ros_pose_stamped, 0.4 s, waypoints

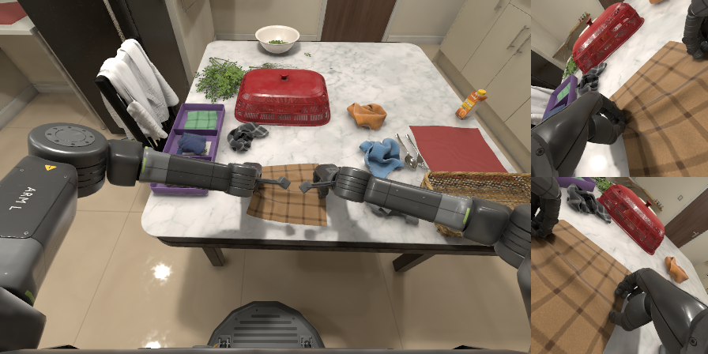R 493 -172 18, 5 1 -100, 99 9 5, 32, tips 15 24 125, 21 70 126, 4 70 126, -13 71 122, -28 73 109. L 500 32 15, 2 -1 -100, -100 9 -2, 0, tips 16 -47 121, 21 -58 126, 4 -54 124, -12 -51 121, -28 -53 109. Base. Head 0 52. Camera 78 -1 642, 60 0 -80, 0 -100 0
right_pose: {position: {x: 0.4932, y: -0.1721, z: 0.0179}, orientation: {x: 0.676, y: 0.737, z: 0.020, w: 0.017}}
right_gripper: {position: 0.0316}
right_thumb: {thumb_x: 0.0146, thumb_y: 0.0238, thumb_z: 0.1246}
right_index: {index_x: 0.0211, index_y: 0.0703, index_z: 0.1256}
right_middle: {middle_x: 0.0037, middle_y: 0.0705, middle_z: 0.1256}
right_ring: {ring_x: -0.0125, ring_y: 0.0711, ring_z: 0.1217}
right_little: {little_x: -0.0278, little_y: 0.0728, little_z: 0.1092}
left_pose: {position: {x: 0.5001, y: 0.0324, z: 0.0150}, orientation: {x: -0.674, y: 0.738, z: -0.010, w: 0.007}}
left_gripper: {position: 0.0000}
left_thumb: {thumb_x: 0.0157, thumb_y: -0.0469, thumb_z: 0.1215}
left_index: {index_x: 0.0214, index_y: -0.0583, index_z: 0.1257}
left_middle: {middle_x: 0.0038, middle_y: -0.0540, middle_z: 0.1240}
left_ring: {ring_x: -0.0125, ring_y: -0.0506, ring_z: 0.1214}
left_little: {little_x: -0.0278, little_y: -0.0528, little_z: 0.1095}
base: {forward: 0.0000, left: 0.0000, turn_left: 0.000}
head: {pan: 0.001, tilt: 0.906}

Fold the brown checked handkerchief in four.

right_pose: {position: {x: 0.4929, y: -0.1726, z: 0.0138}, orientation: {x: 0.675, y: 0.737, z: 0.020, w: 0.017}}
right_gripper: {position: 0.0282}
right_thumb: {thumb_x: 0.0156, thumb_y: 0.0257, thumb_z: 0.1245}
right_index: {index_x: 0.0211, index_y: 0.0684, index_z: 0.1256}
right_middle: {middle_x: 0.0037, middle_y: 0.0685, middle_z: 0.1256}
right_ring: {ring_x: -0.0125, ring_y: 0.0692, ring_z: 0.1217}
right_little: {little_x: -0.0278, little_y: 0.0709, little_z: 0.1091}
left_pose: {position: {x: 0.5000, y: 0.0327, z: 0.0133}, orientation: {x: -0.672, y: 0.740, z: -0.005, w: 0.002}}
left_thumb: {thumb_x: 0.0185, thumb_y: -0.0697, thumb_z: 0.1094}
left_index: {index_x: 0.0198, index_y: -0.0392, index_z: 0.1176}
left_middle: {middle_x: 0.0043, middle_y: -0.0483, middle_z: 0.1214}
left_ring: {ring_x: -0.0125, ring_y: -0.0505, ring_z: 0.1214}
left_little: {little_x: -0.0277, little_y: -0.0537, little_z: 0.1095}
base: {forward: 0.0006, left: 0.0000, turn_left: 0.000}
head: {pan: -0.001, tilt: 0.904}
